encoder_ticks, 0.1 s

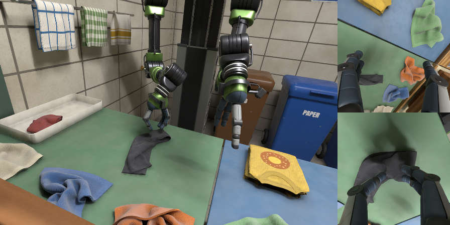R joints -39 2 104 -40 -93 -112, 447 -18 863, 2 -1 -100, -81 59 -3, 33, tips 0 -25 145, 12 25 147, -12 24 147. L joints 2 16 111 -14 -81 -165, 614 270 1012, 13 5 -99, 93 34 14, 126, tips 0 75 145, 12 -74 147, -12 -74 147. Torso joints 656. Base. Camera 1111 264 1273, -86 -29 -43, -36 93 8
1602,2072,3234,1594,994,777,33,0,-25,145,12,25,147,-12,24,147,2068,2232,3309,1889,1129,169,126,0,75,145,12,-74,147,-12,-74,147,656,0,0,2048

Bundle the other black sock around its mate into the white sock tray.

1527,2055,3245,1534,965,832,33,0,-26,146,12,25,147,-12,24,147,2068,2232,3308,1889,1129,169,126,0,75,145,12,-74,147,-12,-74,147,656,0,0,2048
